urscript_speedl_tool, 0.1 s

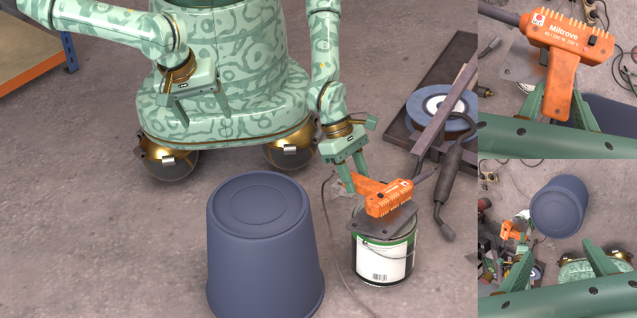R -138 904 1223, 26 96 13, -96 25 9, 76. L 167 1195 1328, 29 88 -39, -68 -10 -72, 41. Camera 1443, -5 64 77, 100 8 0

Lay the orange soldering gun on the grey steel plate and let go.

speedl(in_tool([0.000, 0.000, 0.000, 0.00, 0.00, 0.00]), a=5) # right
rq_move(80) # right
speedl(in_tool([0.006, -0.024, 0.047, 0.20, -0.15, 0.19]), a=5) # left
rq_move(181) # left
